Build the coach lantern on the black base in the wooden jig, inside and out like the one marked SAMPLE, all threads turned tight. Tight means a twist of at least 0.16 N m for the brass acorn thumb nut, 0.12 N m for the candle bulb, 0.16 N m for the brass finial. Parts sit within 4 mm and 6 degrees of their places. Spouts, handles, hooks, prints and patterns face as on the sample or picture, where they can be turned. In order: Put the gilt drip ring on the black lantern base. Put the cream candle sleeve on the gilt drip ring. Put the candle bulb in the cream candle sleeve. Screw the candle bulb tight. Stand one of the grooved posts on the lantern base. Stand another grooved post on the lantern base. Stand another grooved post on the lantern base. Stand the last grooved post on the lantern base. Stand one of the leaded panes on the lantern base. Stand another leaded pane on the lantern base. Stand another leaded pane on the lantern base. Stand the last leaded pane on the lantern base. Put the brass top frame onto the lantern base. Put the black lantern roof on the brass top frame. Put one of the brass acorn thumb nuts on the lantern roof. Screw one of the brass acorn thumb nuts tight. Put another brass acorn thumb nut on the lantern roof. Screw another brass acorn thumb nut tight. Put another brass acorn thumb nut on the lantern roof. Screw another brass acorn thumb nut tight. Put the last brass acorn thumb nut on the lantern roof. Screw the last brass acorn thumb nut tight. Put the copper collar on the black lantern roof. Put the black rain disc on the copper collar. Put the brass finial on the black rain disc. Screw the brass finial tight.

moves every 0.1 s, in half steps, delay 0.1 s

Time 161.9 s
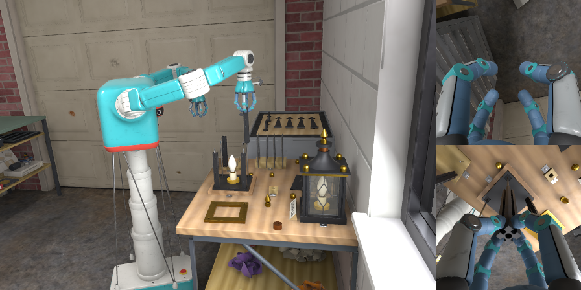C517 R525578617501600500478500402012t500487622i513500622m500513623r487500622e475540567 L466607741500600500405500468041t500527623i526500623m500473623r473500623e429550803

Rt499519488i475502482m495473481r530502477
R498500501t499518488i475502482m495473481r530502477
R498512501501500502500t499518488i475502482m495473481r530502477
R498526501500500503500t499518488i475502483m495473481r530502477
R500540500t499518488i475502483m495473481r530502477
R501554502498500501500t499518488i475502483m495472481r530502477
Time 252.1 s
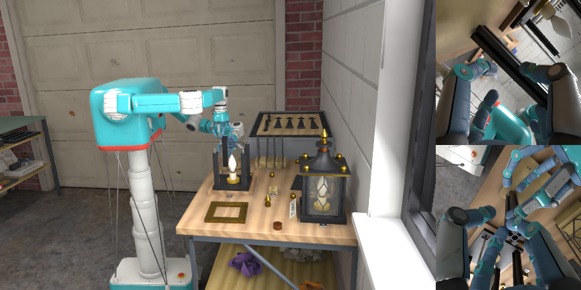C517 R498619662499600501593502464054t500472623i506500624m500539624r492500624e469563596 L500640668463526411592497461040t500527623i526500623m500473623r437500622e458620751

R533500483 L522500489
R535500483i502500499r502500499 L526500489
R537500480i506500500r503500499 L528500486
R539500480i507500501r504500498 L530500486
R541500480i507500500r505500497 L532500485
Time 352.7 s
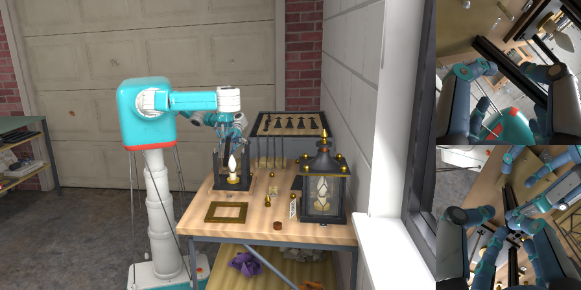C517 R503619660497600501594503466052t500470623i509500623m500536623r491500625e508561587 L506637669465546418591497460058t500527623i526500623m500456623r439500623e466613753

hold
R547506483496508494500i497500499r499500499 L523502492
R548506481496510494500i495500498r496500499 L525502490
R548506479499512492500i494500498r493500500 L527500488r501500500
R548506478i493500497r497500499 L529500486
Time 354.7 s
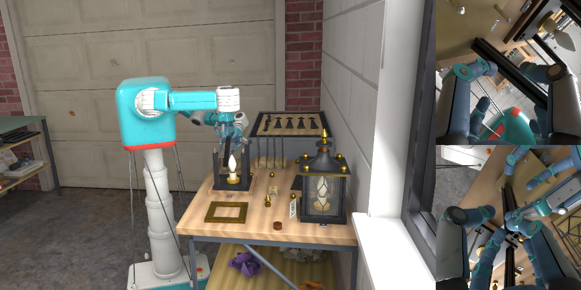C517 R503619660497600500595503469052t500470623i506500623m500536623r488500623e508562588 L506637668465547419590495457058t500527623i526500623m500456623r439500623e467612752

R550506482498510494500i503500501 L537500489
R548506480498514494500 L537500487
R548506478499516492500 L537500485
R548506476497516492500i500500499 L537500483r501500500
Ri499500499
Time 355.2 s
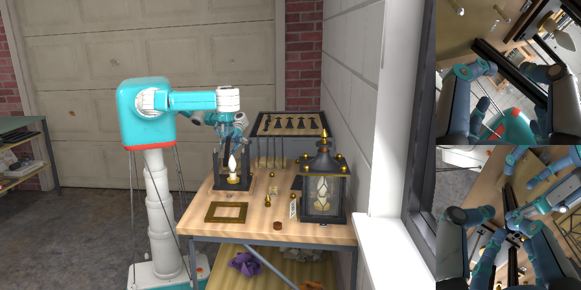C517 R503619660497600501594503465052t500470623i508500624m500536623r489500623e508562586 L507637668464547419590494457058t500527623i526500623m500456623r438500622e467612751

Ri497500498 L537500483
R548506478i495500498
Ri493500497
Ri492500497
R550506480496502494500 L537500485
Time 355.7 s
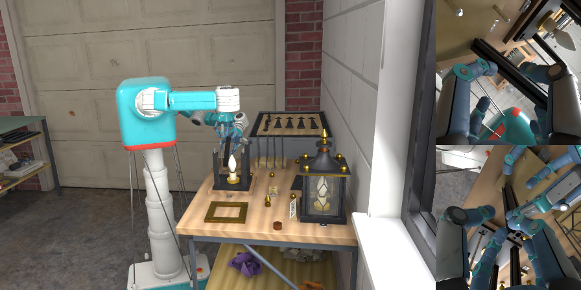C517 R503619660497600501593503463052t500470623i508500624m500536623r490500623e508562586 L507637668464546419590494457058t500527623i526500623m500456623r438500622e467612751

R549506484496498494500 L539500487
R551506486496496494500 L539500489e509498491
R551506486498496494500i499500499 L541500491r501500500
Ri500500499 Lr501500500
R549506486498502494500i501500499 Lr501500500
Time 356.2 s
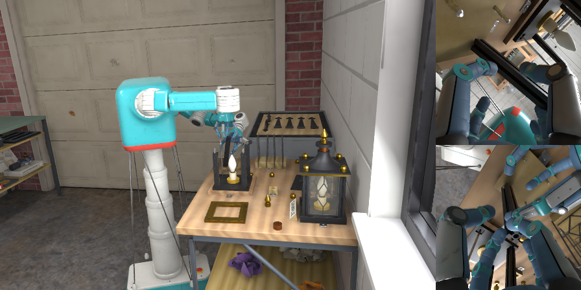C517 R503619660497600500595503468052t500470623i506500623m500536623r488500623e508562587 L507637668464547419590494457058t500527623i526500623m500456623r438500622e467613751

hold
hold
R550504482499510492500 L539498487
R550504480499514492500 L537496483
R548504476498518494500 L538496481r501500500
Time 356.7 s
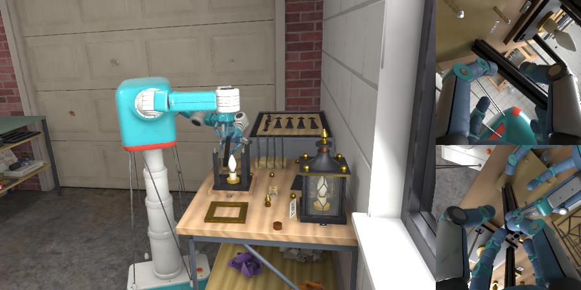C517 R503619660497600500595503468052t500470623i508500623m500536623r489500623e508562587 L507637668465547419590494457058t500527623i526500623m500456623r437500622e467613751

R548504474498518494500i498500500 L538496479
Ri495500500
R550506476i493500499 L538498479
Ri491500498 Lr499500500
Ri490500496 Lr499500500
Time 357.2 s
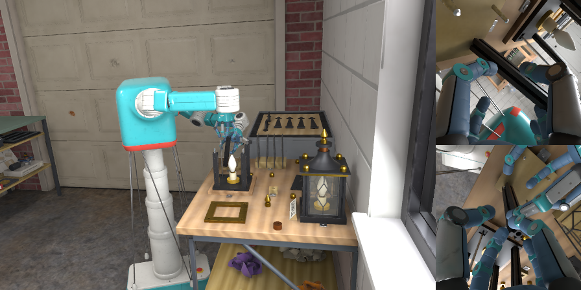C517 R503618659497600502593503462052t500470623i509500625m500536623r491500622e508562585 L507637668464546419590493457058t500527623i526500623m500456623r439500622e467613750

Ri489500494 L538498481
R550510478494500494500 L539498483
R551508484494494494500 L539500487r499500500
R553508486496492494500i500500498 L541500491
R555508490498490494500i503500499 L543498493
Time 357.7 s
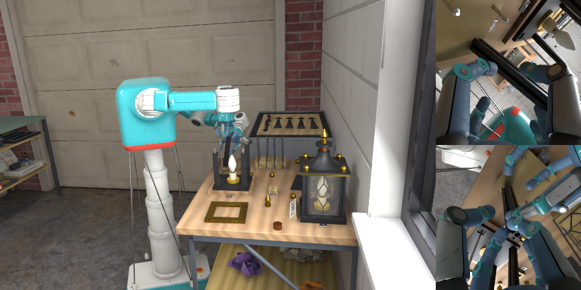C517 R503619660497600501594503466052t500470623i506500624m500536623r491500622e508562587 L507637668464546419590493457058t500527623i526500623m500456623r439500622e467613751

Ri507500501 L543498493
R555508488499500492500i508500501
Ri508500502 L541500493
Ri502500501
Ri499500502
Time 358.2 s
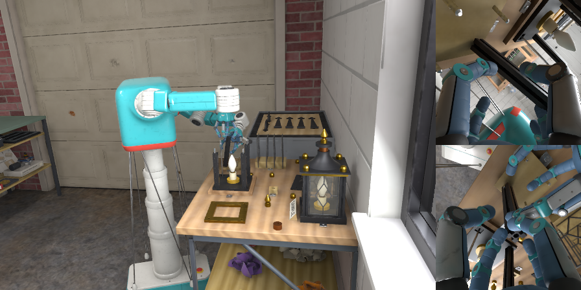C517 R503619660497600500595503471052t500470623i508500622m500536623r490500622e508562588 L507637668464547419590494457058t500527623i526500623m500456623r438500622e468612751

R553508484499508492500 L539500489
R550508478499514492500i499500501 L539498485
R548508474498516494500 L538498481
R546508471498516494500 L536498479
hold
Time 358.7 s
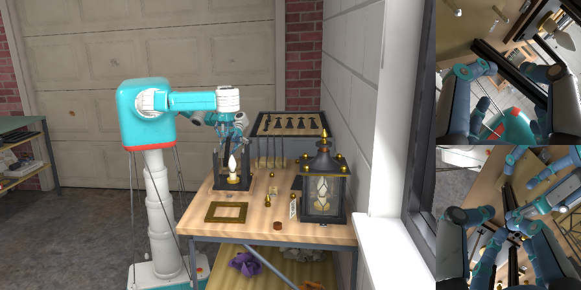C517 R503619660497600501593503464052t500470623i507500623m500536623r491500622e508562586 L507637668464547419590494457058t500527623i526500623m500456623r439500622e468612751

R548508474496508494500i497500499
R548508476i495500498
Ri494500498
R548508476496504494500i492500497 L538500481
R550508480496500494500 L539500483
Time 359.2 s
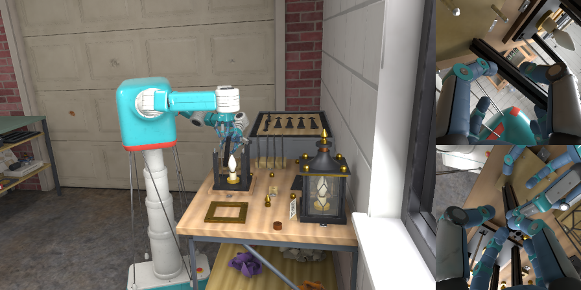C517 R503618659497600501592503461052t500470623i508500624m500536623r492500622e508562586 L507637668464546419590494457058t500527623i526500623m500456623r439500622e467613751

R551510484496494494500 L539500487
R553508488496490494500i499500499 L541498491
R555508490496490494500 L543500493
R555508490499494492500i501500499 L543500493
Ri502500499
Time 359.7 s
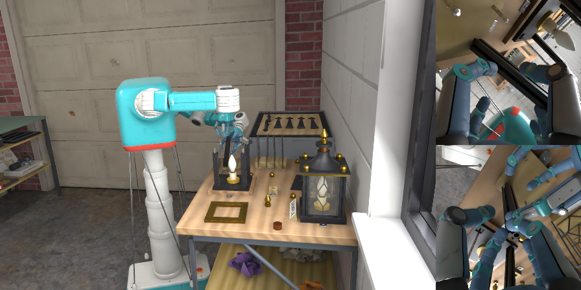C517 R503618660497600500595503470052t500470623i506500623m500536623r490500622e508562587 L507637668464547419590494457058t500527623i526500623m500456623r439500622e468612751

hold
Ri503500501
R553510486498502494500
R552510482498508494500 L539500489
R550508478499514492500i499500501 L539500485
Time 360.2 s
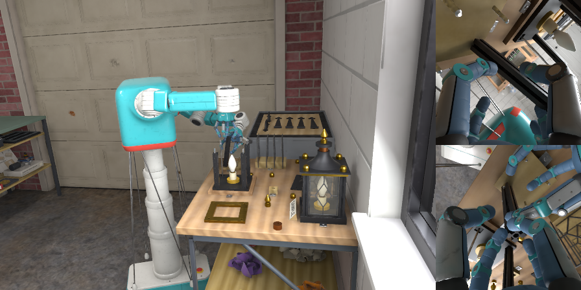C517 R503618660497600500596503471052t500470623i507500622m500536623r490500622e508562588 L507637668464547419590494457058t500527623i526500623m500456623r438500622e468612751

R548508476499516492500 L538498481
R548508474498516494500i498500501 L536498479
R546508473498512494500i497500501
Ri496500500
R548510474i495500499
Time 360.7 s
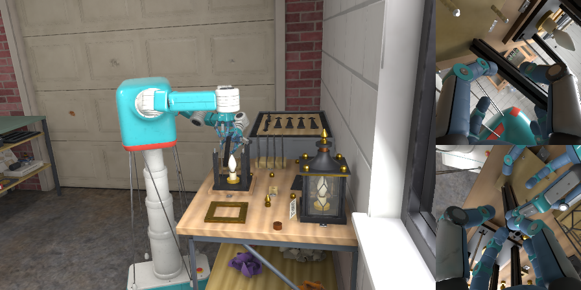C517 R503618659497600501592503461052t500470623i508500624m500536623r492500622e508562586 L507637668464547419590494457058t500527623i526500623m500456623r439500622e467613750

Ri495500498
R546512475i495500496
R538510479 L529500484
R529510484496502494500 L523500490
R521508490496500496500 L517502493
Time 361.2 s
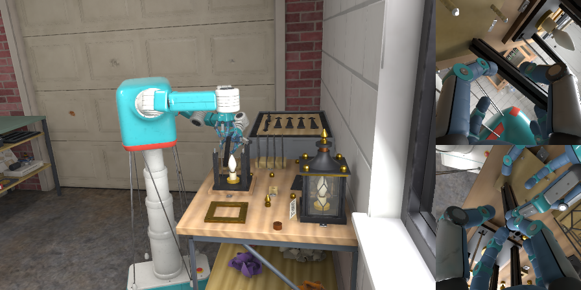C517 R503618659498600501592502461052t500470623i508500624m500536623r492500622e508562586 L507636668465546419590494457058t500527623i526500623m500456623r439500622e467613751

R510508495496500496500 L510502497
R502506498496500496500i500500501 L506502498
R494504502498498498500 L502500502r501500500
R494502504i503500503 L502498502
Ri503500502
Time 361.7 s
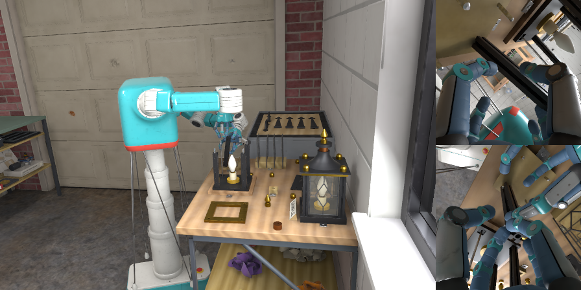C517 R502619660500600500593500463052t500470623i505500623m500536623r493500621e509562589 L506637669466546418592497460058t500527623i526500623m500456623r438500622e465615754

Ri502500501 L504498498r501500500
Ri502500500
hold
R506500498 L510498497
R512500495 L514498495
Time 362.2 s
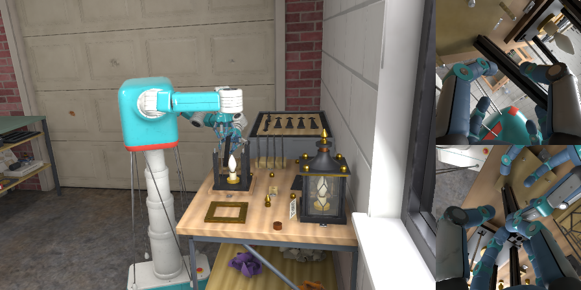C517 R502619660500600500593500464052t500470623i505500622m500536623r493500621e509562589 L505637669466547418592499461058t500527623i526500623m500456623r438500622e465615755

R517500493 L519498493r501500500
R519502491 L523498492
R523502490i504500502e498494496 L525496490
R529504488i506500503 L529496490
R535504487498500498500i507500504 L533496488
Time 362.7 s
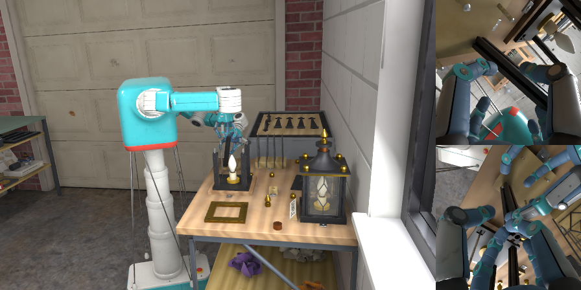C517 R503619660499600500593501464052t500470623i505500622m500536623r493500621e508562588 L506637669465547419591497459058t500527623i526500623m500456623r437500622e466614753

R541504483i509500504 L535498487
R546506481i511500505 L539498485
R552506480i513500505 L541498485
R552506480498502496500 L541498485
hold
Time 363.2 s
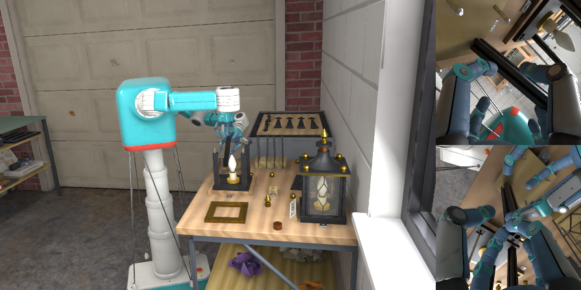C517 R503619660498600500594502466052t500470623i505500622m500536623r493500621e508562587 L507637668464547419590495457058t500527623i526500623m500456623r438500622e467613751

R552506480
R519506493500500502500i502500501 L517506493502500502500
hold
R521506494500500500500 L517504493503496508500
hold
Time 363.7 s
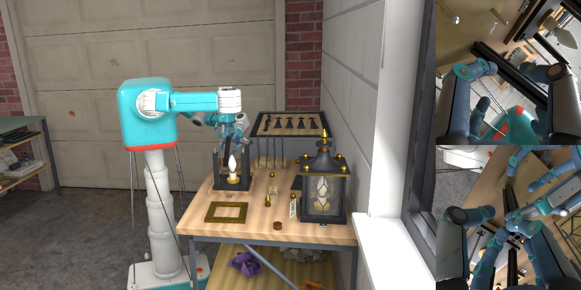C517 R503620660495600502594506467052t500470623i505500622m500536623r494500621e508562587 L507638668463547420588491454058t500527623i526500623m500456623r435500621e467613751

Ri502500501 L514498495r502500500
hold
R514504495 L508500499
R506504496 L502498500
R500504500 L496498502
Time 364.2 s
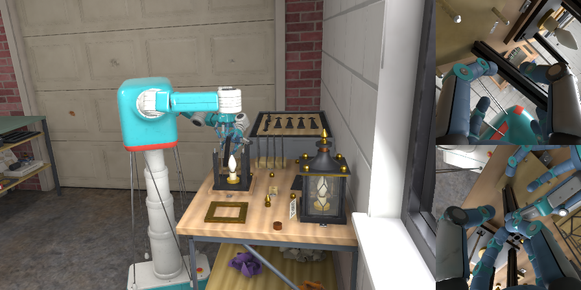C517 R503620660496600501594504467052t500470623i505500622m500536623r493500621e508562587 L507638668463546419589492455058t500527623i526500623m500456623r436500621e467613752

R496504502 L490498503
R494502502 L492498503
hold
hold
R496496500498502496500 L492496501504492506500
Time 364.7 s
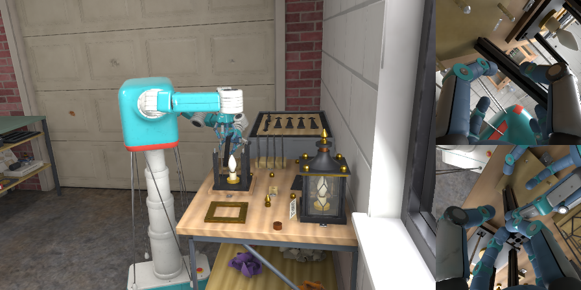C517 R502620660497600501594504466052t500470623i505500622m500536623r493500621e509562588 L506638669464546419590495457058t500527623i526500623m500456623r438500621e465615754

R494494502498506494500 L488494503507488511500r498500500
R494494502498504494500 L490496503506490506500
L496496500502496502500
R498498500500500500500
hold
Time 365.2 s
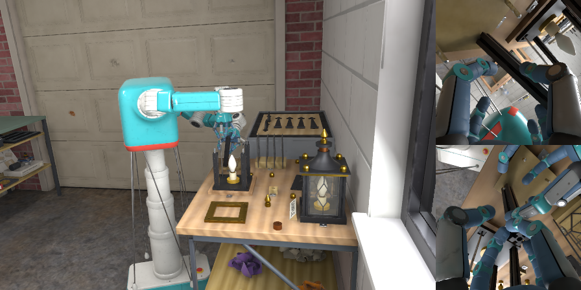C517 R502620660500600500593500464052t500470623i505500622m500536623r493500621e509561589 L504637669467547418593500463058t500527623i526500623m500456623r438500622e463616757

R500498500
R504498498 L504498496
R508500497 L508498495
R510500495 L510496495
R513500493 L513496493r499500500
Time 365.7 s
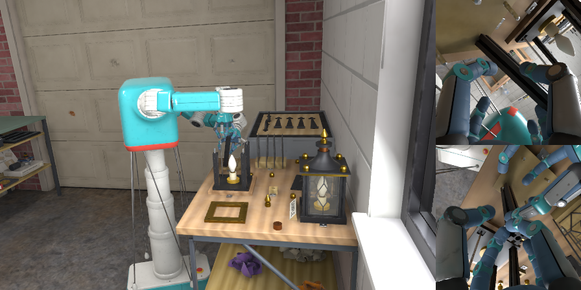C517 R502620660500600500593500464052t500470623i505500622m500536623r493500621e509561589 L505637669466547418593500462058t500527623i526500623m500456623r438500622e464615756

R517500493 L517496491
R521500492 L521498490r499500500
R525500488 L525498490
R529502486498500498500 L529498488
R535502485 L533498486
